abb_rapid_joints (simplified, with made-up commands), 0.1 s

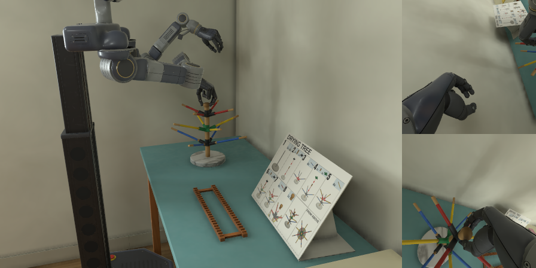R joints -29 79 -79 59 38 -102 101, 462 192 302, 0 0 -100, 94 -33 0, 26, tips 11 26 124, 25 67 125, 6 67 125, -9 40 58, -22 41 52. L joints 66 77 -39 80 86 -81 -61, 565 410 534, 56 16 -82, -53 82 -20, 18, tips 15 -30 124, 24 -64 126, 6 -64 125, -10 -40 66, -21 -39 60. Torso joints 691. Base. Camera 158 -1484 718, 15 94 -32, 99 -17 -3
T_ROB_R: MoveAbsJ [-28.6,78.5,-79.2,59.4,38.0,-102.0,100.7], v10, fine, tool0;
T_ROB_R: g_MoveTo 26.2;
T_ROB_R: Set_thumb [11.3,25.6,123.7];
T_ROB_R: Set_index [25.3,66.7,125.4];
T_ROB_R: Set_middle [6.4,67.0,125.3];
T_ROB_R: Set_ring [-9.5,40.2,57.8];
T_ROB_R: Set_little [-21.6,40.7,52.5];
T_ROB_L: MoveAbsJ [65.6,77.5,-39.4,79.8,85.8,-81.2,-60.7], v10, fine, tool0;
T_ROB_L: g_MoveTo 18.4;
T_ROB_L: Set_thumb [15.0,-30.3,124.1];
T_ROB_L: Set_index [24.0,-63.8,126.0];
T_ROB_L: Set_middle [6.4,-63.7,125.3];
T_ROB_L: Set_ring [-9.6,-40.2,65.9];
T_ROB_L: Set_little [-21.3,-38.9,59.6];
Set_torso [691.1];
Set_base [0.0,0.0,0.0];

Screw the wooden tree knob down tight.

T_ROB_R: MoveAbsJ [-28.9,78.5,-79.1,59.1,38.0,-102.2,101.0], v20, fine, tool0;
T_ROB_R: g_MoveTo 32.0;
T_ROB_R: Set_thumb [12.0,22.2,123.6];
T_ROB_R: Set_index [24.6,70.2,125.4];
T_ROB_R: Set_middle [6.4,70.6,125.2];
T_ROB_R: Set_ring [-9.7,40.2,57.8];
T_ROB_R: Set_little [-21.4,40.7,53.0];
T_ROB_L: g_MoveTo 18.8;
T_ROB_L: Set_thumb [14.9,-30.3,124.1];
T_ROB_L: Set_index [24.0,-64.6,125.9];
T_ROB_L: Set_middle [6.4,-63.6,125.3];
T_ROB_L: Set_ring [-9.7,-40.0,65.4];
T_ROB_L: Set_little [-20.8,-39.4,59.8];
Set_base [0.1,0.0,0.0];
